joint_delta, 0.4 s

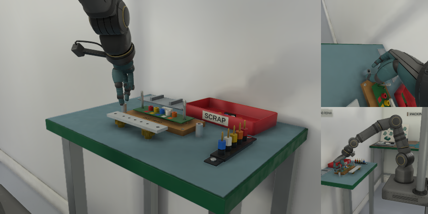R joints 26 13 51 113 -14 22 2, 477 194 39, 0 0 -100, 87 50 0, 14, tips 13 21 105, 13 58 105, 5 36 62. Torso joints 386. Base. Camera 39 -319 206, 72 64 -27, 67 -74 0

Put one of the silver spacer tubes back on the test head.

R483513482514482478515501t500500500i500500501m500500500 B500500500
